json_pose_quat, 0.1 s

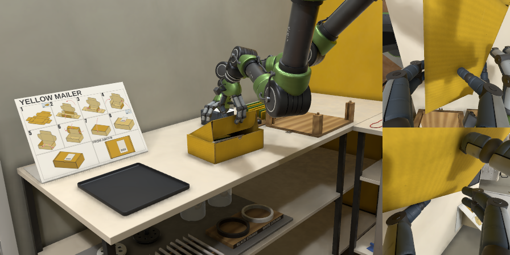R 645 3 890, -13 75 -64, -11 63 77, 60, tips 0 -39 146, 12 38 147, -12 38 146. L 538 -6 935, -3 0 -100, 100 -5 -3, 49, tips 0 30 145, 12 -36 147, -12 -36 147. Base. Camera -402 1020 1306, 72 -63 -28, -67 -74 -5
{"right": {"position": [0.645, 0.003, 0.890], "rotation": [0.033, 0.078, -0.903, -0.421], "gripper": 0.060, "thumb": [0.000, -0.039, 0.146], "index": [0.012, 0.038, 0.147], "middle": [-0.012, 0.038, 0.146]}, "left": {"position": [0.538, -0.006, 0.935], "rotation": [0.010, -0.725, -0.688, 0.010], "gripper": 0.049, "thumb": [0.000, 0.030, 0.145], "index": [0.012, -0.036, 0.147], "middle": [-0.012, -0.036, 0.147]}, "base": [0.000, 0.000, 0.000]}

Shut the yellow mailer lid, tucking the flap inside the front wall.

{"right": {"position": [0.643, 0.003, 0.889], "rotation": [0.036, 0.076, -0.903, -0.421], "gripper": 0.061}, "left": {"position": [0.532, -0.001, 0.918], "rotation": [-0.031, -0.734, -0.678, -0.029], "gripper": 0.052, "thumb": [0.000, 0.037, 0.146], "index": [0.012, -0.037, 0.147], "middle": [-0.012, -0.037, 0.146]}}
